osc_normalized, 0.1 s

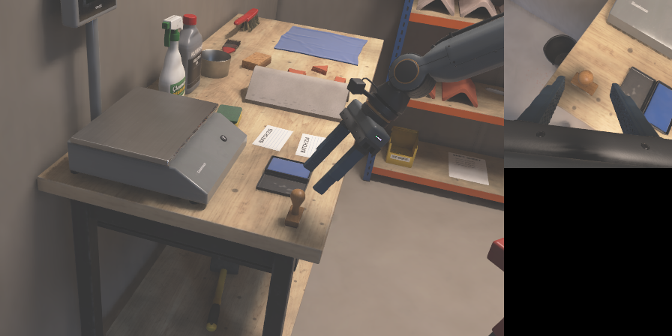R 385 388 1009, 20 53 -82, 94 -34 0, 76. Camera -386 1028 1606, 73 -46 -51, -48 -87 10

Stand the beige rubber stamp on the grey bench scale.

[0.016, 0.052, -0.075, 0.000, 0.000, 0.000, -0.18]
